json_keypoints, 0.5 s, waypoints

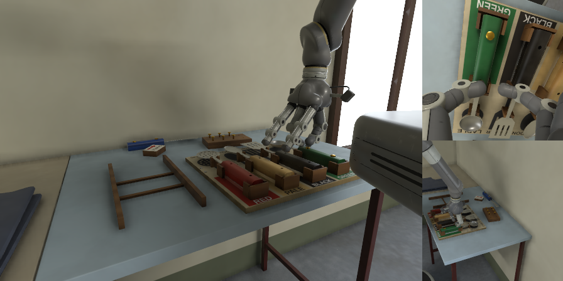R 456 100 63, -6 9 -99, -56 82 11, 18, tips 0 -22 160, 30 123 158, 0 18 160, -30 124 157. Camera -165 371 248, 97 -2 -26, -3 -100 -2
{"arm": {"points": [462.9, 89.3, 182.6, 466.1, 84.2, 61.3, 445.0, 115.0, 65.2], "thumb": [0.0, -22.4, 159.9], "index": [30.3, 123.2, 158.4], "middle": [0.0, 18.4, 160.4], "ring": [-30.3, 124.2, 156.9]}}

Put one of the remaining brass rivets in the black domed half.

{"arm": {"points": [618.6, 192.7, 193.7, 622.6, 186.6, 72.6, 602.6, 216.0, 75.7], "thumb": [0.0, -20.7, 158.6], "index": [30.3, 124.9, 156.7], "middle": [0.0, 18.5, 160.3], "ring": [-30.3, 124.2, 156.8]}}
